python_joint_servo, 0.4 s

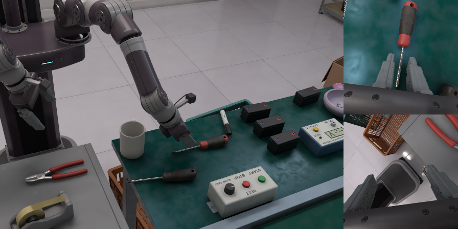R joints -16 27 8 106 37 42 112, 420 6 898, -7 40 -91, 81 -51 -28, 94. L joints 11 69 -7 71 131 -48 109, 586 415 799, 4 58 -82, 100 -7 -1, 26. Torso joints 619. Camera 1373 -101 1633, -68 38 -62, 43 90 8
right.servo_j([-0.275, 0.473, 0.145, 1.853, 0.646, 0.733, 1.953])
right.gripper.move(0.094)
left.servo_j([0.186, 1.202, -0.119, 1.246, 2.294, -0.841, 1.905])
left.gripper.move(0.026)
torso.move(0.619)

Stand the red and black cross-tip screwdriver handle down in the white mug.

left.servo_j([0.209, 1.270, -0.109, 1.186, 2.271, -0.811, 1.907])
